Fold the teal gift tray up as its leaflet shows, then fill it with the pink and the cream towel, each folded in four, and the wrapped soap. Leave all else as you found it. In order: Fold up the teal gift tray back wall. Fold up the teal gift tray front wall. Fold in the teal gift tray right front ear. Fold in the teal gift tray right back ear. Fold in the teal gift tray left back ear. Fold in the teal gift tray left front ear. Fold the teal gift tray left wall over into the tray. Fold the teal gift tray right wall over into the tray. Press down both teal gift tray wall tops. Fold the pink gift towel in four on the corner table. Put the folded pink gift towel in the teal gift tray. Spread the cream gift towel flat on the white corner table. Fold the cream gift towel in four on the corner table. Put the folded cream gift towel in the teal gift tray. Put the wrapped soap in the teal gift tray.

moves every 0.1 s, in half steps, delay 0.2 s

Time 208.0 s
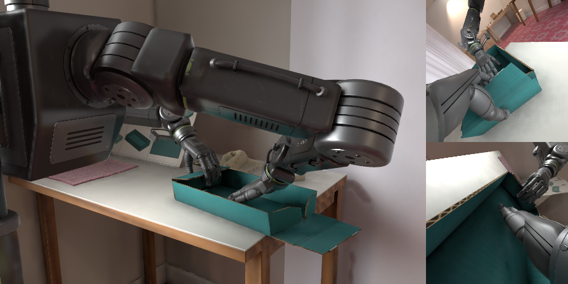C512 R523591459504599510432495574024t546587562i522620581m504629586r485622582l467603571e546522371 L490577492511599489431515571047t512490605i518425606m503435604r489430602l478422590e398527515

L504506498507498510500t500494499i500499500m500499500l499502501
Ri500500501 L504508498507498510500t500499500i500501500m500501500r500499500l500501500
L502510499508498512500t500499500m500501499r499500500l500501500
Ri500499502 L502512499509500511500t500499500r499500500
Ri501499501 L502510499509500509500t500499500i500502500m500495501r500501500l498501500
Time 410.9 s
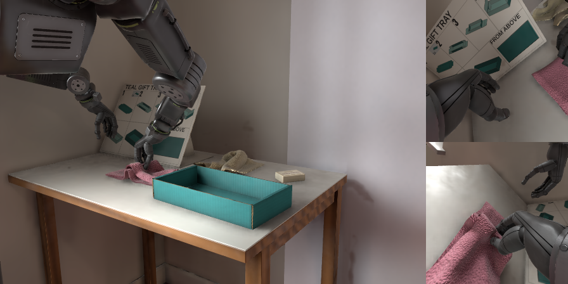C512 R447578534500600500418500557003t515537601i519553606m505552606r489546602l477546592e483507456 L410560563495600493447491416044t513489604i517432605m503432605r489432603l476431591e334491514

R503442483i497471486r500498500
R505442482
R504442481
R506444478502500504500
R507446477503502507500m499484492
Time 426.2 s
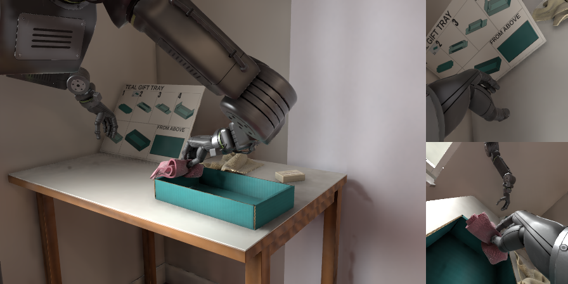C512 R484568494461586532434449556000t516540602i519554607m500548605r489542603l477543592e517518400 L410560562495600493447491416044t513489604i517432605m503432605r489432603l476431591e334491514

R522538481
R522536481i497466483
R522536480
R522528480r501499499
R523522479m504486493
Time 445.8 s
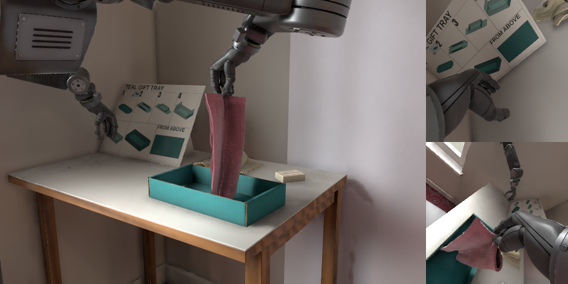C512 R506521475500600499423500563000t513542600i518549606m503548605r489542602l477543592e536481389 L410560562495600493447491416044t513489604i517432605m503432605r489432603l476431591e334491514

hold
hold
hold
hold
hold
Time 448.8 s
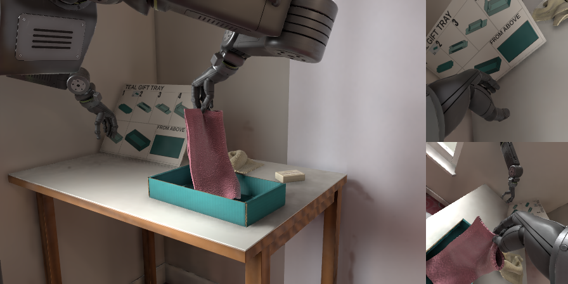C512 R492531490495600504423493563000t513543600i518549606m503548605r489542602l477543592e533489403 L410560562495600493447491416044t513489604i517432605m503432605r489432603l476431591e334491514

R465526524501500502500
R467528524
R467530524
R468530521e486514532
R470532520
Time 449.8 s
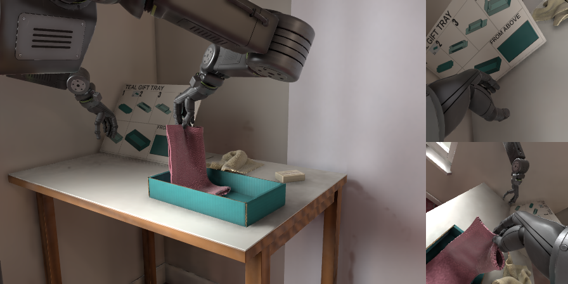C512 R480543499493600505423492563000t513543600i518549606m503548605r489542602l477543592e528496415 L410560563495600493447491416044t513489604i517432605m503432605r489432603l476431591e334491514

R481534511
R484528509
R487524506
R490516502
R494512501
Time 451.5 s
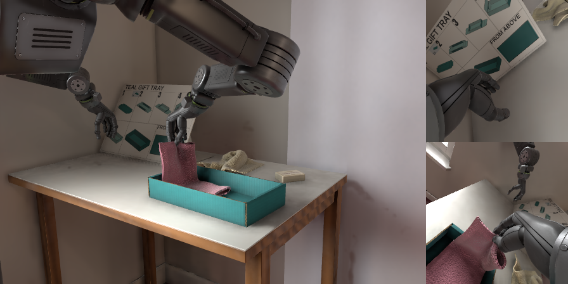C512 R475555503493600505423491563000t513543600i518549606m503548605r489542602l477543592e523503420 L410560563495600493447491416044t513489604i517432605m503432605r489432603l476431591e334491514

R535524465517504519500
R537524464517504519500
R535524465516506517500
R534524468514506518500
R532526468514506518500
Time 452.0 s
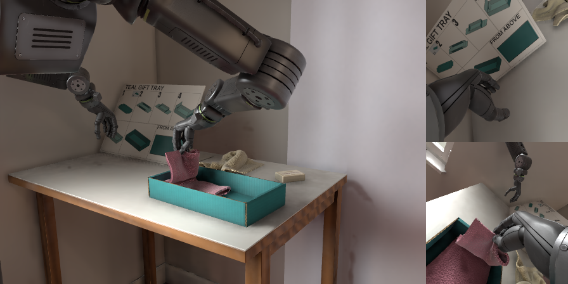C512 R478560499484598513426479563000t513543600i518550606m503548605r489542602l477543592e523507409 L410560562495600493447491416044t513489604i517432605m503432605r489432603l476431591e334491514

R529528467514504516500
R529528467513506514500
R529530467512506512500
R528530470511506510500m501486493
R526532471510506509500e487518471
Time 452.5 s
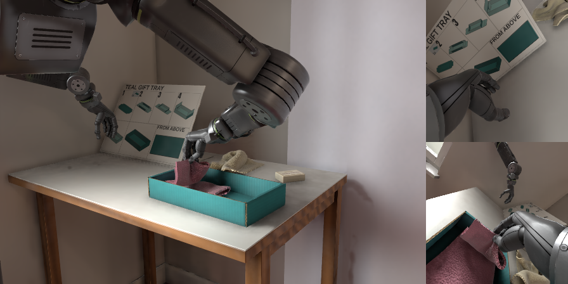C512 R485565494473593524431464563000t513543600i518550606m503548605r489542602l477543592e522512399 L410560563495600493447491416044t513489604i517432605m503432605r489432603l476431591e334491514

R526532471508506508500
R526532471505506507500t508531476r500499500
R527530473504504505500
R524530474i498471485
R521526478m504487493l500499500
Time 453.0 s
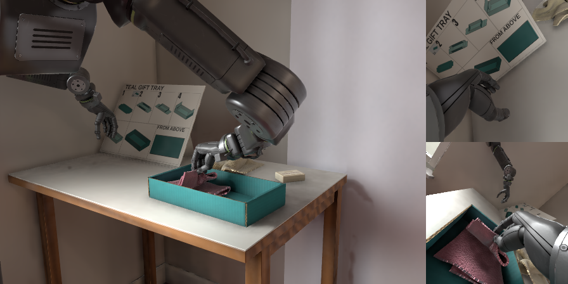C512 R490571488468589531437455563000t512544600i518549606m500546605r489542602l477543592e519516392 L410560562495600493447491416044t513489604i517432605m503432605r489432603l476431591e334491514

R516522482t508531475r500499500
R513516485i497470484
R509510490m504486493
Ri497470484l500499500
Rt507532474
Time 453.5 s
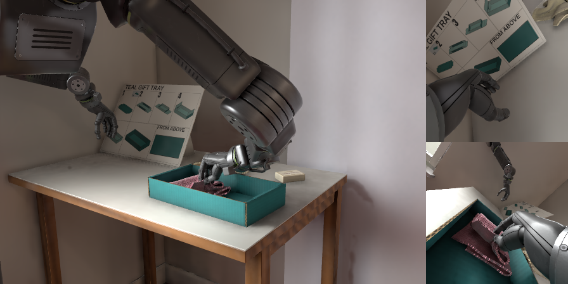C512 R495577484467588533438453563000t512544600i518550606m500546605r489540603l477542592e517518390 L410560562495600493447491416044t513489604i517432605m503432605r489432603l476431591e334491514

R499500498
Rr500499500
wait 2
R500500500499498498500
R503500503497496497500
R504500505495494493500
R505500507493494494500
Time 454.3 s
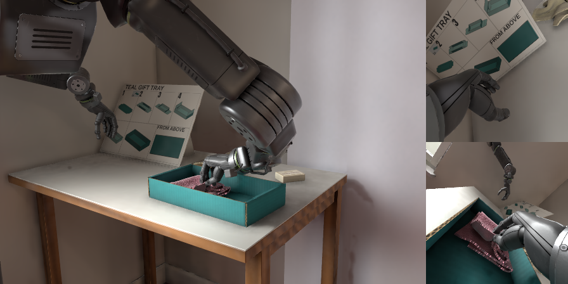C512 R495578483467589533438453563000t513544601i519549607m503547606r489539602l477541592e517518390 L410560562495600493447491416044t513489604i517432605m503432605r489432603l476431591e334491514

R505500507493494494500
R505500507495494493500t507532475
R505498502t505523484i497477489m501489494r500503500l500502500
R505496498t501505497i498488495m501495497r500506500l499506500
R507496495t500486503i498500498m501504499r500509500l499509500
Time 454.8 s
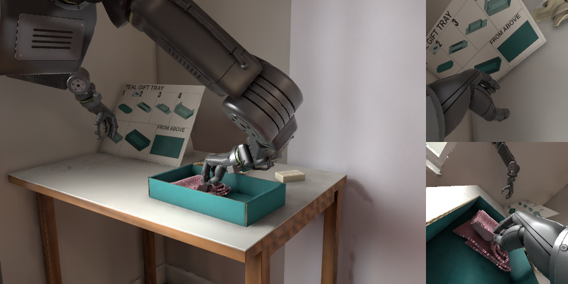C512 R496578484469591528434458562000t513544601i519549607m503547606r489539602l477541592e518517393 L410560562495600493447491416044t513489604i517432605m503432605r489432603l476431591e334491514

R507496495t500487504i499498499m502501500r500506500l499506500
R506496493t500481504i498503499m501506500r500508500l500507500
R506494493t500489502i499502500m500503500r500504500
R506494493t500491500i500507500m500507500r500508500l500507500
R506494493t500500499i500502500m500501500r500503500l501503500
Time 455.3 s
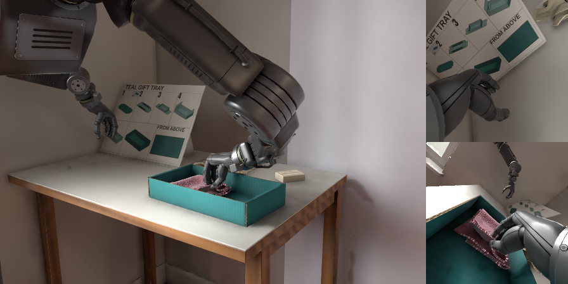C512 R498578484470591527433460562007t513530604i518549605m504550605r489549602l476550592e519516393 L410560562495600493447491416044t513489604i517432605m503432605r489432603l476431591e334491514

R506494493t500496500i501506500m500506500r500507500l501506500
R506494493t500499500i500502500m500502500r500502500l500503500
R506496493t500494500i500507500m500507500r500507500l500507500
R508496492t500498500i500502500m500502500r500502500l500502500
R509494491t500495500i500505500m500505500r500505500l500505499
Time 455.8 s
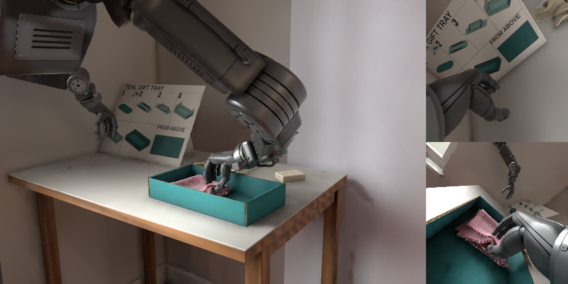C512 R499577483470591527433459562022t512522605i518556605m503557605r489557602l477559592e519515392 L410560562495600493447491416044t513489604i517432605m503432605r489432603l476431591e334491514

R512490488t500498500i500501500m500501500r500501500l500501499
R519482483t500495500i500505500m500505500r500505500l500505500
R523476479t500498500i500502500m500502500r500502500l500502500
R523468479496504495500t500496500i500504500m500504500r500504500l500504500
R519462483490506493500t500498500i500502500m500501500r500501500l500501500e526460480
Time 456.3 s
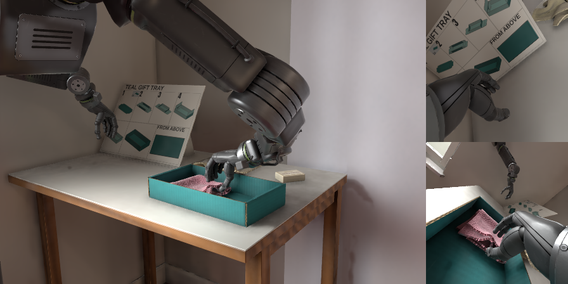C512 R501576481470591527433460562033t512517605i518562605m503562605r489563602l477564592e520514391 L410560562495600493447491416044t513489604i517432605m503432605r489432603l476431591e334491514

R512458488486510489500t500497500i500503500m500502500r500502500l500502500
R509452490483514486500m500502500r500502500l500502500
R505450491482514484500
R504446494482516484500t501498500i500501500
R501444497484516483500m500501500l500501500
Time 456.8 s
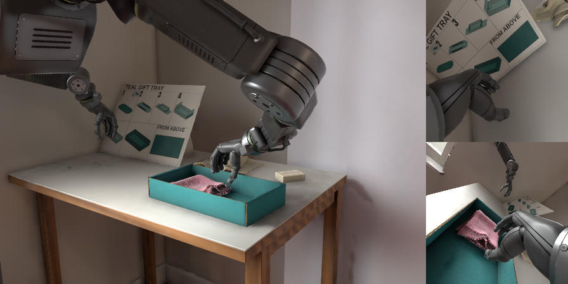C512 R505568478476594523434467567041t512513605i518566605m503566605r489566602l477568592e525507386 L410560562495600493447491416044t513489604i517432605m503432605r489432603l476431591e334491514

R501444497485514485500t500499500
R499450498488512488500
R499462498490508491500
hold
R500488500497502497500
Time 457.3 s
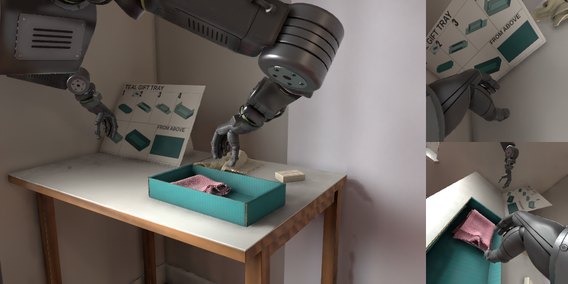C512 R506558477489598513438483577044t513511605i518567605m503567605r489567602l477570592e530497384 L410560562495600493447491416044t513489604i517432605m503432605r489432603l476431591e334491514

hold
hold
hold
hold
hold
hold
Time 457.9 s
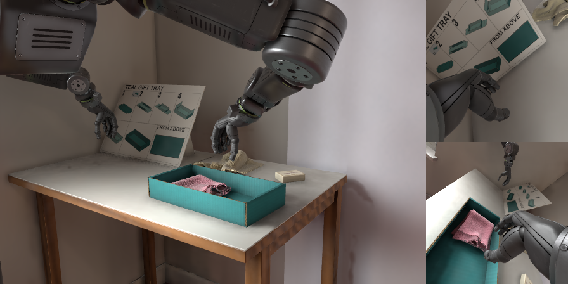C512 R506555477491599511440486579044t512511605i518567605m503568605r489567602l477570592e531495385 L410560562495600493447491416044t513489604i517432605m503432605r489432603l476431591e334491514

R497500499
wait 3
R498498501r500501500 L503498497
R500498504t500499500i500501500 L508498494501502497500
R499496512 L520498491505502496500
R500494520i500501500m500501500r500501500l500501500 L531500486508504494500
R500494530 L545500482512504492500
R502492539t500499500i500501500m500502500r500502500l500501500 L556500479513506490500
R502494545m500501500l500501500 L566498475515506489500
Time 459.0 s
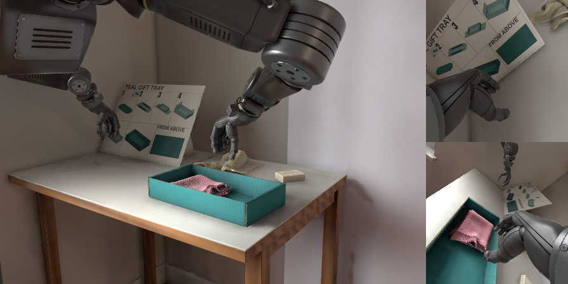C512 R506555479491599511440486579045t512510605i518568605m503568605r489568602l477570592e531496386 L412559562496600495446494416044t513489604i517432605m503432605r489432603l476431591e335492514

R500492550t500498500i500502500m500501500l500501500 L571498473517506488500e530526504
R500494550t500499500i500501500 L573498472517506488500
R500494550t500499500i500501500m500501500r500501500l500501500e497506552 L575498471518506487500
R499496551i500501500m500501500 L575498471518508486500
R499496551t500499500m500502500l500501500 L575500471518508486500
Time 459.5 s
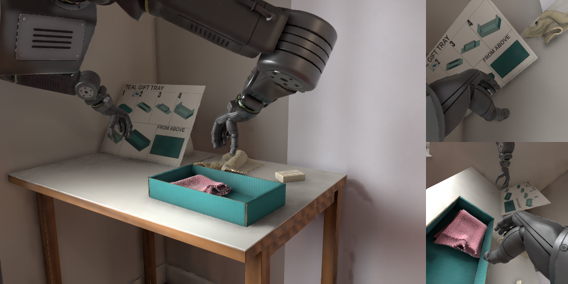C512 R506554487491599510440486579048t512509605i518569605m503569605r489570602l477572592e530499394 L424560558502600504443504418044t513489604i517432605m503432605r489432603l476431591e340497514

R499496553i500501500m500501500 L576500473518508486500
R499498553499498498500t500499500i500501500m500501500r501501500l500501500 L576500473518506486500
R499500551499496498500t500499500 L576500473520506485500
R497502552499494498500t500499500i500501500m500501500r500502500 L575500471520506485500
R497502552499494498500t500499500r500501500 L575500471519506483500
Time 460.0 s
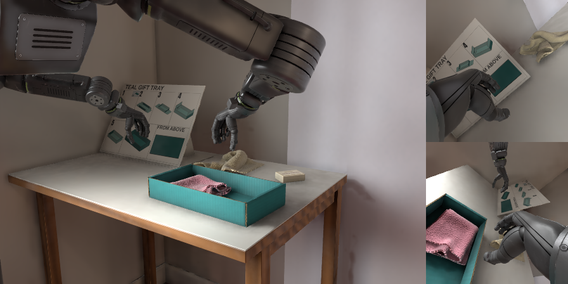C512 R507554499491599510439487578050t512508605i518571605m503571605r489571602l477573592e529500405 L441560553513598516440521423044t513489604i517432605m503432605r489432603l476431591e348504514

R495502553499494498500t500499500i500501500m500501500r500501500l500501500 L573500472519506483500e549536487
R495504553499494498500t500499500 L574500474518506486500e551534486
R494506551499494498500t500499500i500501500m500501500r500501500 L574500474518508486500e554534485
R494508551 L576500475516506486500e557534481
R496508550499494498500t500499500i500501500m500501500r500501500 L575498478514506487500
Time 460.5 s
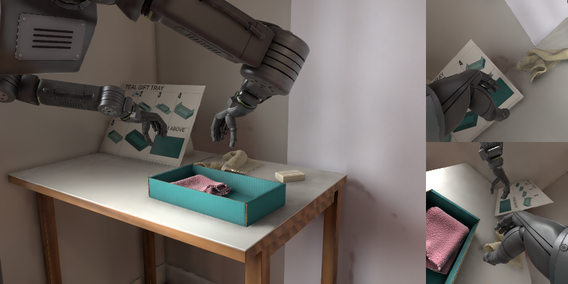C512 R506555509492599509436488576052t512507605i518572605m503572605r490572602l477575592e525502416 L456560548524593528440537429044t513489604i517432605m503432605r489432603l476431591e357512511

R495508548 L574498480
R494508546499494498500t500499500i500501500m500501500l500501500 L571498482
R494508540 L562498486
R495508533 L552498490
R495506524501498497500 L536498493
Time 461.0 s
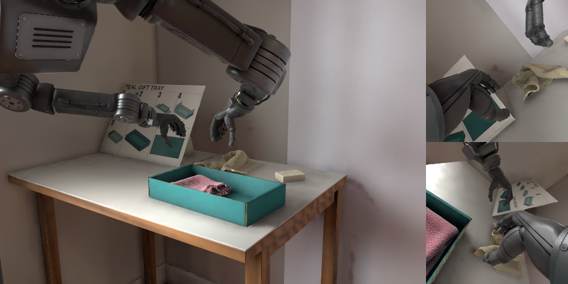C512 R506556519492599507433489574054t512506605i518573605m503573605r490573602l477575592e519502428 L470560544531589534440546435044t513489604i517432605m503432605r489432603l476431591e369518508

R496502515 L524498494
R497500508 L511498495
hold
R500498500500500500500 L501498497
R499498498
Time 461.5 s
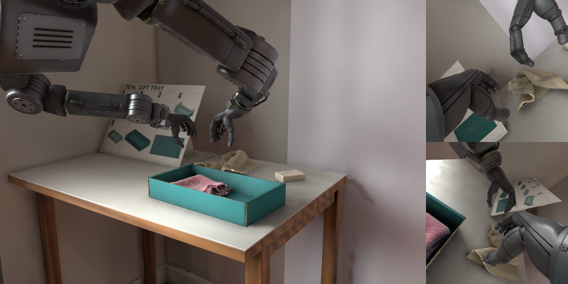C512 R505558525493599507432490572055t512506605i518573605m503573605r490573602l477576591e515502435 L479560543532588534440547435044t513489604i517432605m503432605r489432603l476431591e376519506

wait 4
L497498499
hold
hold
R497502499e498502505 L497504499e502502504
R497516499e498516505 L497516499e502514504
R499534498e498534505 L497536499e503532503
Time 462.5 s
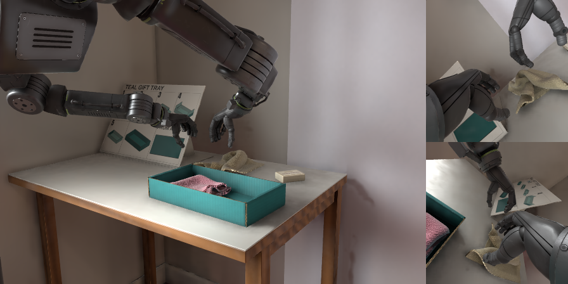C512 R505558525493599507432490572055t512506605i518573605m503573605r490573602l477576591e515502435 L479560543532588534440547435044t513489604i517432605m503432605r489432603l476431591e376519506

R499552498e494550507 L497552499e504550498
R499564498e492558508 L499562498e505558496
R497562497e494558507 L499562498e505558496
R497554497e495554504 L499554498e504554500
R497538497e503548501 L499538498e502548505
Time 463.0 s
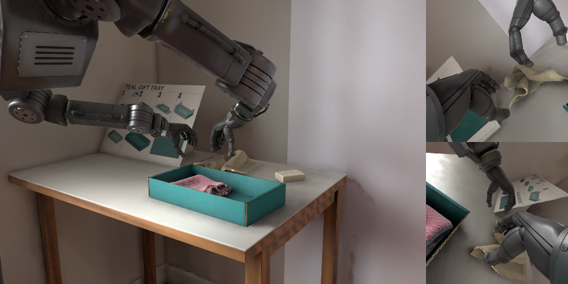C512 R505567525493599507432490572055t512506605i518573605m503573605r490573602l477576591e515508435 L479568543532588534440547435044t513489604i517432605m503432605r489432603l476431591e376525506

L499520498
hold
hold
hold
R499500498 L501500502
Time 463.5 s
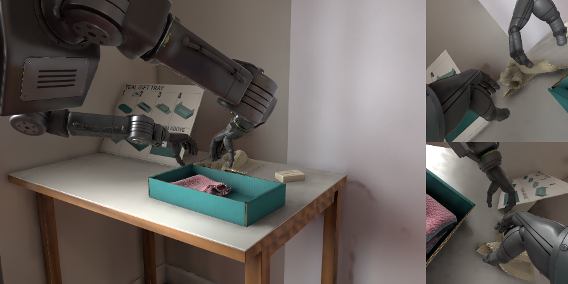C512 R505573525493599507432490572055t512506605i518573605m503573605r490573602l477576591e516517435 L479575543532589534440547435044t513489604i517432605m503432605r489432603l476431591e376534507

R499502498 L502500505500502500500i500501500
R498506501499498498500 L507502510500504500500
R496510502497498497500l500499500 L511502515500506500500t500499500
R496514502496496495500 L515506520500508500500m500501500
R496516502 L519508522500508500500m500501500r500501500
R499516503498496495500i500499500m500499500 L519510522500510500500
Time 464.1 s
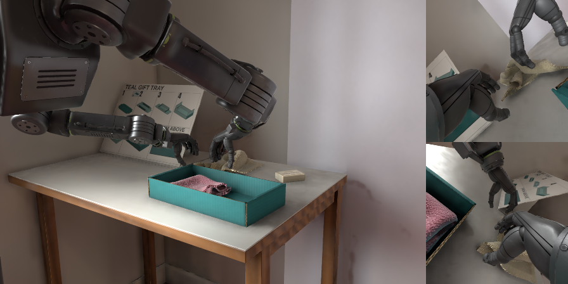C512 R505574525493600507431490572055t512506605i518573605m503573605r490573602l477576591e515517436 L480575544532589534439547435044t513489604i517433605m503432605r489432603l476431591e377533507

R499516503 L520510522500510500500t500499500l501501500
R498516501498496496500 L520512520498510501500
R497516499 L517514519498508501500
R497518499 L518516516
R497518499 L518518516
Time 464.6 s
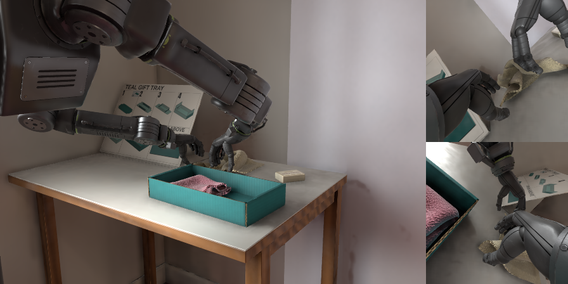C512 R505577526496600505429494571054t512506605i518573605m503573605r490573602l477575591e512517439 L484577548534589532435546439042t513488604i517433605m503433605r489433603l477431591e381532508

R499518498 L520516515i500501500m500501500
R499516498 L520510515m500500501r500501500
R499516498 L520506515m500501500
R497514499 L520502515
R497512499499500498500 L515500513
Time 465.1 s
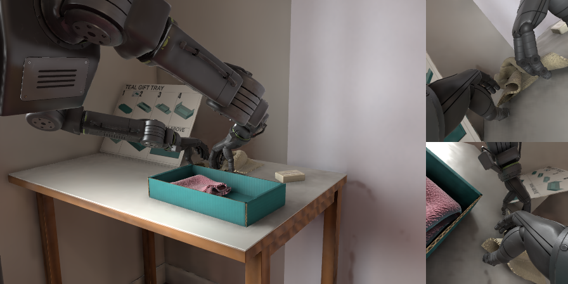C512 R505581526496600504429494570054t512506605i518573605m503573605r490573602l477575591e510518440 L488580552534589530433546441042t513488604i517433605m503433605r489433603l477432591e387531507

Rt500502500i500498500m500498500r500498500l500497500 L510498509t500498500i500503500m500502500r500502500l500503500
Rt501505500r500494500l500494500 Lt500492499i500504499r500505500l500506500
R499500498500500500500t501517498i500491499m500495499r500494500 Lt500498500i500502500m500502500r500503500l500503500
Rt500503500i500497500m500497500r500497500l500499500 L498500496t500495500i500503500m500502500r500505500l500504500
Rt500508499i500494500m500496500r500495500l500496500 L495500493t501484497i500510499m500506499r500505499l500504500
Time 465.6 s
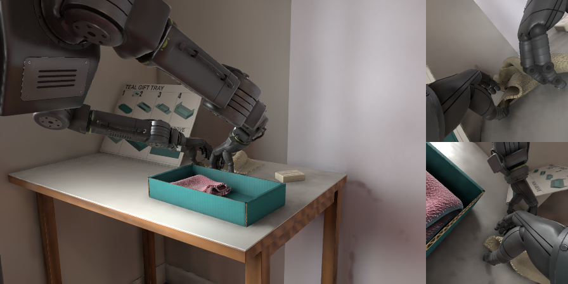C512 R505584526497600504429495570051t512508605i518571605m503571605r490571602l477571592e508519442 L492581555534589530433546441037t513485604i517436605m503435605r489436603l477435591e392530507

Rt501516497i500490499m500492499r500493500l500493500 Lt500501500i500501500m500501500r500502499l500502500
Rt502524494i499486498m500491499 L493500494t501489498i500506499m500505499r500504500l500505500
Rt503531487i499481495m500487497r500493500l500494500 L493500494t499505502i500499501m500501501r500500501l500501500
Rt502517493i500488497m500491498r500493500l500493500 Lt500496500i500503500m500501500r500504500l500503500
Rt500501501i500496500m500495500r500492500l500493500 L495498493t501484495i500510498m500505499r500504500l500504500
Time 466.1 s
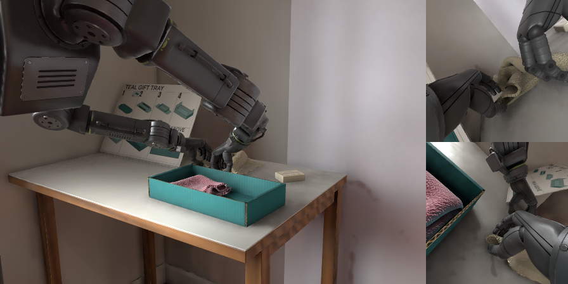C512 R505584526496600504429495570017t514530602i518557604m503562604r490562602l477563592e508519442 L491581554534589530434546441023t513476603i517442605m503440605r489441602l477440591e391531507

Rt499497502i500497500l500494500 L495498493t499500500i500502500m500504500r500502500l500502500
Rt499494503i500499500m500500501r500498500l500498500 Lt500493498i500505499m500504499r500504500l500504500
Rt498490504i500501500r500501500l500501500 L494500496t502484493i500510497m500506498r500504500l500504500
Rt499487504i500504501m500502501r500503500l500503500 L494500496t504474486i500515494m500508497
Rt499492503i500501501m500499501r500500499l499500500 L493500494t504475485i499515493m500508497r500503500l500503500
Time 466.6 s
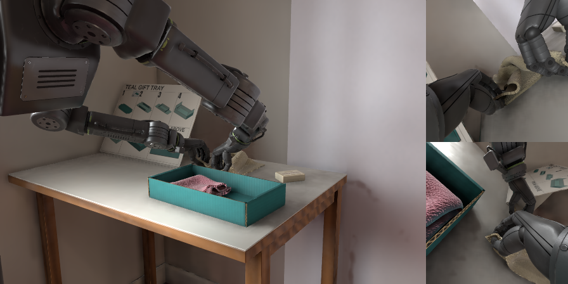C512 R505584526496600504429495570004t514537600i517551604m503554604r490553603l477555592e508519442 L491582553534589530434546441010t513469603i517448605m503445605r489446602l477444592e390531506

Rt500501500m500500501r500496500l500496500 L495500493t504475485i499517493
R498498496t502516495i500492498m500496499 L495500493t505472482i499520492m501507498r500502500l500502500
Rt504531485i499484494m501492497r500496500l500496500 L495500493t505470479i499522490m501509497r500502500l500502500
Rt506537475i499479490m501488495 L495500493t504470478i496523489m501510496r500503500l500502500
Ri499480490r500498500l500498500 L493500494t505469477i498525488m500511496l500502500e498496505
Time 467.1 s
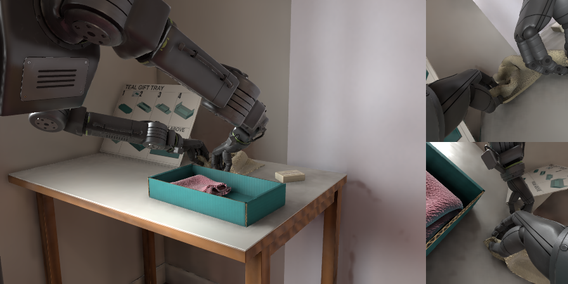C512 R505584526496600504429495570008t513532602i517551604m503553605r490552603l477553592e508519442 L490582553534589530434546441000t515462601i520449605m503450603r489451602l477449592e389532506

Rt505530478i499479490m500489495r500498500l500498500 Ll500502500
Rr500498500l500498500 L494498496t505468476i497526487r500501500
Ri497478489m501488495r500498500l500498500 L495500493t505468476m501511495r500502500l500502500
Rt505529478i497477489r500497500l500498500 Li497527487
Rm501487495 Lt505468476
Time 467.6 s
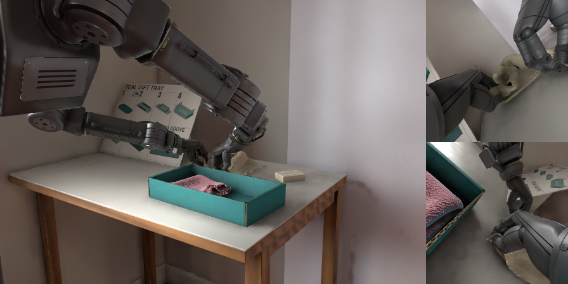C512 R505584526496600504429495570000t514542600i519550604m503551604r490548602l477550592e508519442 L489582552534589530434546441000t515460601i519448605m503452604r489454602l476452592e388531507

L497498499i497529486m501509495
Rt505529477i497476488l500499500 Lr500501500l500501500
Rm500486494 Lm501509496
Rr500499500l500499500 Li497531485r500501500
Rt505530477l500499500 Lt505469476l501501500
Ri497475488l500499500 Lr500501500
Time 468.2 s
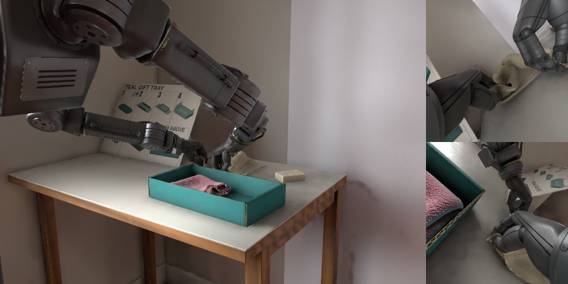C512 R505584526496600504429495570000t514542600i519550605m503550605r490546602l477547592e508519442 L488582551534589530434546441000t515458600i518447606m502455603r489456602l476454592e387532507

Rm503488494r500499500l500499500 Lt505468475m502508496l500501500
Rt505530476i497474487l500499500
R498496496r500499500l500499500 L499496498r500501500
R498492496 L497492497501502502500i496532484m500509495
R498486496m501487493 L494484496499504503500
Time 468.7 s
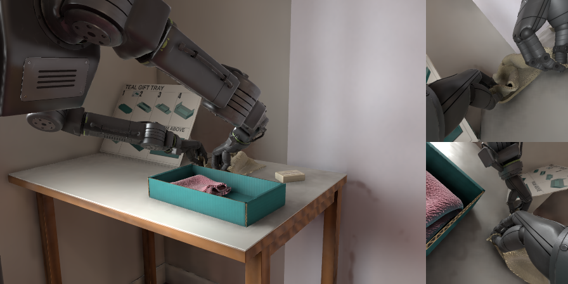C512 R505584526496600504429495570000t515543600i519550605m503549605r490545603l477546592e508519442 L488582551534589530434546441000t516458601i520447606m504456604r489457602l476456592e387532507

R497476497 L491474495496508506500
R497466497 L489464494494512507500l500501500
R496456495 L485454496491516510500
R496450495500502500500 L482448493491518510500
R496446495501508502500 L477446493492522512500
